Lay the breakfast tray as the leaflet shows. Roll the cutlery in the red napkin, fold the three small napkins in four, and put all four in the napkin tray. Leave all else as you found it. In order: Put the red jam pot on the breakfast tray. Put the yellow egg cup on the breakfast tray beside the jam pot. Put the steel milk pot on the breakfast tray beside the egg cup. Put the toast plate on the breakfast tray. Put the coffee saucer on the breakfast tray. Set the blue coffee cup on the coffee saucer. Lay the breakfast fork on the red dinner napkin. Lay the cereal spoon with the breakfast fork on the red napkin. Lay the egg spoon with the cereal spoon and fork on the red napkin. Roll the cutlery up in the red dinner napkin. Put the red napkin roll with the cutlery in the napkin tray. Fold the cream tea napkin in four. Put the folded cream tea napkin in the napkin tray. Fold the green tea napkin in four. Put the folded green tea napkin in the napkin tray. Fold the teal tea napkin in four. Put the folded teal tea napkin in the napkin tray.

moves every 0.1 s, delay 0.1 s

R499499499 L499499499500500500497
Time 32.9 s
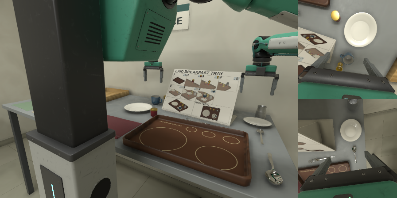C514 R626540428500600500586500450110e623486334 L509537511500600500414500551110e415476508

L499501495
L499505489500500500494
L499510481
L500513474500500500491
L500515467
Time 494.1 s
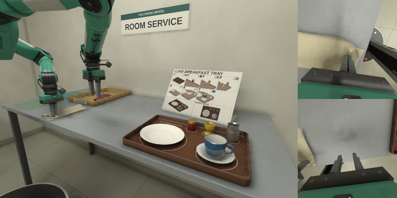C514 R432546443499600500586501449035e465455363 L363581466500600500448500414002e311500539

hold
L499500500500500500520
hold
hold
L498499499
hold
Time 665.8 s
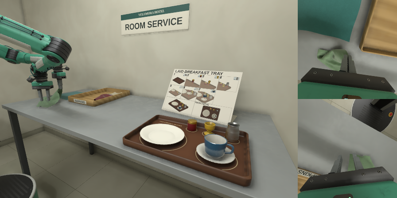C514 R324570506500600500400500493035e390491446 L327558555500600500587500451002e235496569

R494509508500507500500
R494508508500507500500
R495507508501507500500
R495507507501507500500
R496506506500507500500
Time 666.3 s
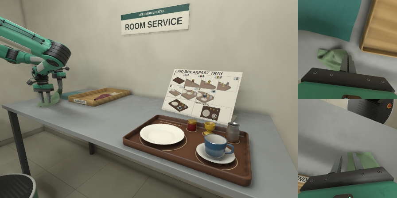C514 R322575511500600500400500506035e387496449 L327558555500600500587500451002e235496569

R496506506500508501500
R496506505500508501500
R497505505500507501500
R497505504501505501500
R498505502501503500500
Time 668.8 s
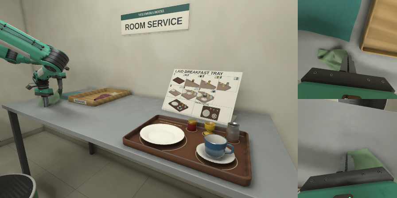C514 R317583515498600500402498521002e382502452 L327558555500600500587500451002e235496569

hold
R497501499
hold
hold
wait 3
R498493499500499499500 L496494503500497500500
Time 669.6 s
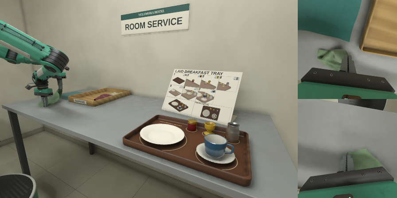C514 R317583515498600500402498521002e382502452 L327558555500600500587500451002e235496569

R497484499500498499500e503492505 L492489507500493500500
R496477500500498499500e505489506 L490485509500491500500
R494474499500498499500e505489506 L489484509500490500500
R494472498500497499500 L488484510500490500500
R495472498500497499500 L488485509500490500500
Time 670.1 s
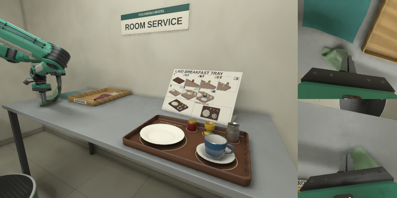C514 R315572515499600501402499517002e384498454 L323551560501600500594499465002e230493572

R496473499500497499500 L488486508500490501500
R496474499499497499500 L488486508500489501500
R497474500499497499500 L487486507500489500500
R497474500500496500500 L486487506500490500500
R498474500500493500500 L486487505500490500500
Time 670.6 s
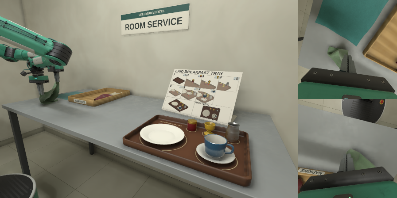C514 R314558515500600500401500512002e386492457 L317544564500600500599500483002e224492576

R499475501500491500500 L486488505500490500500
R500475502500490500500 L486488505500490500500
R501475502500490500500 L486488505500490500500
R501476502500490500500 L487488505500489500500
R501476502500490500500 L487488505500489500500
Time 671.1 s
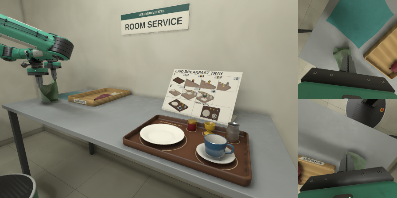C514 R314545516500600501400500494002e388486459 L310538567500600500600500502002e217491578

R501476502500490500500e504483506 L486488505500490501500
R501476502499490500500 L486487505500490500500
R501478503500490500500 L486488505500490500500
R501480505500490500500 L487489504500490500500
R502482507500490499500 L487488503500489500500
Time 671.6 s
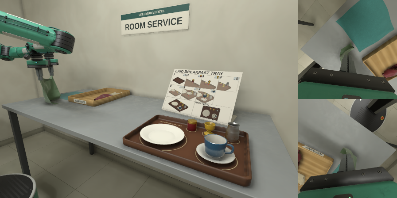C514 R316533518500600500403500474002e390478461 L303532571500600500597500522002e211489580

R503483508500490500500 L487488503500489500500
R503485509500490500500 L486488503500490501500
R503487510500491500500 L486488503500490501500
R503488510500490500500 L487488503500490500500e490492504
R503487510500490500500 L487489503500490500500e488486507
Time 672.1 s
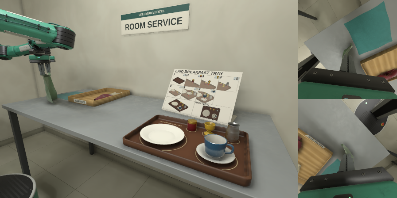C514 R318526523500600500410500457002e390473464 L296526573500600500592500540002e205487582

R503487510500490500500 L487488502500490500500e489487506
R503488510500490500500 L486488502500489500500
R503487511501490500500 L486488502500489500500
R503488511501490500500 L487489503500490500500e489490504
R504489512500491500500 L488490503500490500500e490483506
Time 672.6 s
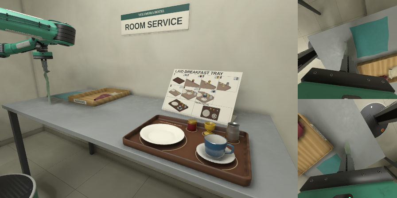C514 R320521529500600501418500443002e390468467 L290521574500600500583500555002e199482584

R505491513500491500500 L490491504500490501500e491486505
R505493514500491500500 L491493504500491501500
R506495514500491499500 L493494504500491500500
R506495515500492499500 L494495505500491500500
R506496516501492500500 L495496505500491500500
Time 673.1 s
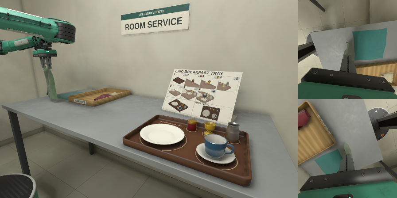C514 R323517538500600500429500430002e389466471 L286518577500600500572500570002e195478586

R507497517501492500500 L496497506500492500500
R507498517500492500500 L496497506500492500500
R507497518500491500500 L496497505500491500500
R507497518501491500500 L496497505500491500500
R507496517501492500500 L496497506501491500500
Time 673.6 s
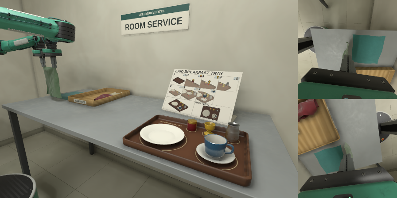C514 R327516546500600500439500421002e387464474 L284517580500600500561500579002e193478586

R506497516500492500500 L496497506501492500500
R505497514500493500500 L497497504500493500500
R504498511501495500500 L497498503500494500500
R503498506501497500500
hold
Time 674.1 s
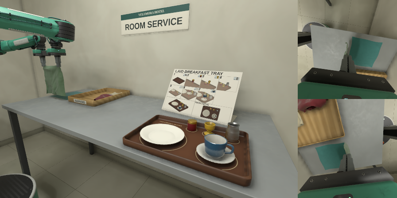C514 R330515553500600501448500414002e385463477 L283516583500600500552500586002e191478586

hold
hold
hold
hold
R500500498
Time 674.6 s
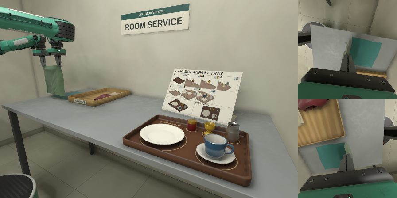C514 R330515553500600501448501414002e385463477 L283516583500600500552500585002e191478586

hold
hold
hold
hold
hold
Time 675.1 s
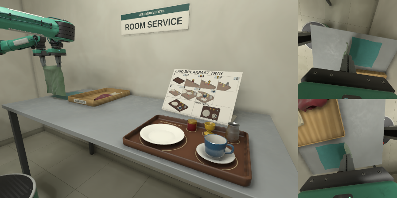C514 R330516553500600501448501415002e385464477 L283516583500600500552500585002e191478586

hold
hold
hold
hold
R501505501 L500504502
R502510503 L500510505
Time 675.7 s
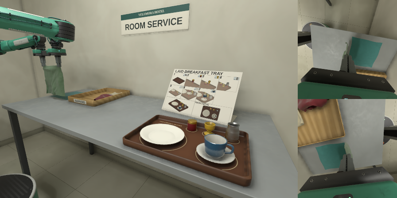C514 R330516553500600501448501415002e385464477 L283516583500600500552500585002e191478586

R503514504 L500514505
R502513503 L499513504
R500513499 L498512500
R498511495500500499500 L497511497
R496510492 L495510493
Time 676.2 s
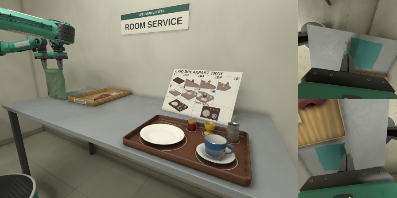C514 R330523555500600501448500415002e385467477 L283523585500600500552500585002e190481585

R495509490 L493510491
R494510488 L493510489
R494510487 L493510488
R493512486 L492511487
R493513485 L491513485
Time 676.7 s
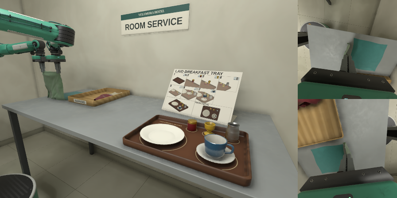C514 R327529550500600501448501415002e385471475 L280529580500600500552500585002e187484583

R492514484e501505496 L490513484
R491514484 L490513484
R491514483 L490514485
R491514483 L490514485
R492514484 L490515484
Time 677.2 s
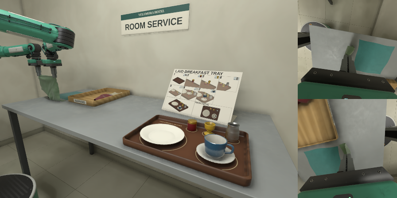C514 R323536542500600501448501415002e386474472 L275536573500600500552500585002e182488581

R492515484 L491515484
R492515484 L491514485
R492514485 L491513486
R493513486 L491513486
R493513486 L491514486
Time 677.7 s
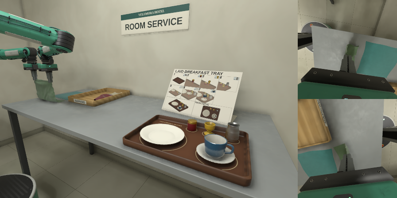C514 R318545534500600501448501415002e386479470 L271545565500600500552500585002e178493579

R493514485 L491514486
R492514485 L492514486
R493514486 L492513487
R493514486 L492513487
R493514486 L491514487
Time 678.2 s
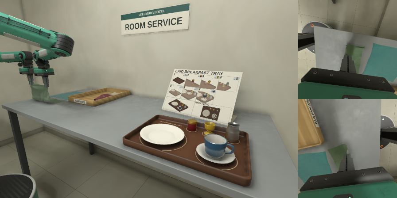C514 R314552528500600501448501415002e385484467 L267552559500600500552500585002e175497576

R493513486 L491513487e495504497
R493512487 L492512488e496503497
R495509489 L494509490
R497505494 L496505494
hold
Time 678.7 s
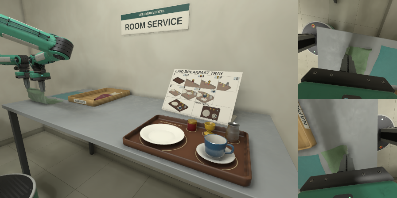C514 R311558522500600501448501415002e384487466 L263558553500600500552500585002e173499574

hold
hold
hold
hold
R503501504498499501500 L502501505498499501500
R506502510496499502500 L504503510496499502500
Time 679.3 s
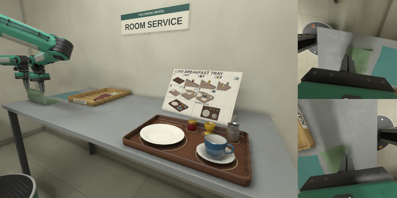C514 R311558523499600500448500414002e384487466 L264558553500600499552501586002e173499574

R507503515496499502500 L506504513496498503500
R507503515496499502500 L505504513496498503500
R506504513495499502500 L505504512495499503500
R506505513495499502500 L505505512495499503500
R506506513495498503500 L505506511495499503500
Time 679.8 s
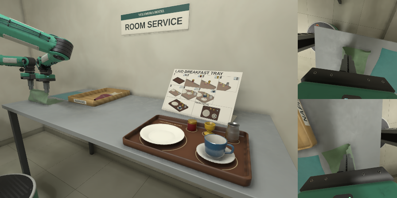C514 R315561531495599491450489414002e382487470 L267562561494599489549512586002e177499575

R506506513495498503500 L505506511496499503500
R506506513495499503500 L504507510496499503500
R506507512495499502500 L504507509495499503500
R505508511495499502500 L503507509495499502500
R504508510496499503500 L503507508495499502500
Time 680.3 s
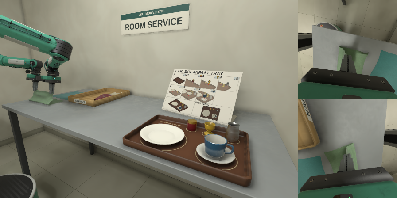C514 R318565537490598482453479414002e378489475 L269565566490598481547521586002e182500575

R505507510496499503500 L503508508496499502500
R505507509495499502500 L504507507496499503500
R504508509495499502500 L503507507496499503500
R504508509496499502500 L503507507496499502500
R504508509496499502500 L503508507496499502500
